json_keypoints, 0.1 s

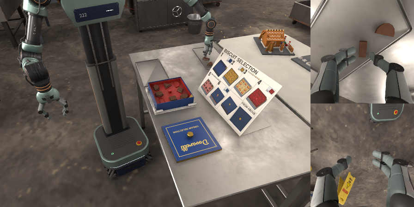R 401 -339 153, 0 0 -100, 0 100 0, 50, tips 0 -34 145, 12 33 146, -12 33 146. L 123 747 53, 0 0 -100, 49 -87 0, 31, tips 0 25 145, 12 -23 146, -12 -23 146. Base. Camera 1267 -223 822, -69 32 -65, 44 90 -4
{"right": {"points": [401.5, -338.8, 273.5, 401.2, -373.8, 153.6, 401.3, -304.3, 153.4], "thumb": [0.0, -34.1, 145.4], "index": [11.5, 32.5, 146.4], "middle": [-11.5, 32.5, 146.4]}, "left": {"points": [122.7, 746.7, 172.9, 135.0, 725.0, 52.8, 110.4, 769.2, 53.0], "thumb": [0.0, 24.8, 145.2], "index": [11.5, -22.9, 146.3], "middle": [-11.5, -23.0, 146.1]}, "base": [0.0, 0.0, 0.000]}

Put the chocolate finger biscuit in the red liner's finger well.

{"right": {"points": [401.5, -339.0, 273.5, 401.2, -373.9, 153.5, 401.2, -304.5, 153.4], "thumb": [0.0, -33.8, 145.1], "index": [11.5, 32.8, 146.4], "middle": [-11.5, 32.8, 146.4]}, "left": {"points": [122.9, 747.0, 164.6, 135.2, 725.2, 44.6, 110.6, 769.4, 44.7], "thumb": [0.0, 24.8, 145.1], "index": [11.5, -23.1, 146.4], "middle": [-11.5, -23.3, 146.1]}}
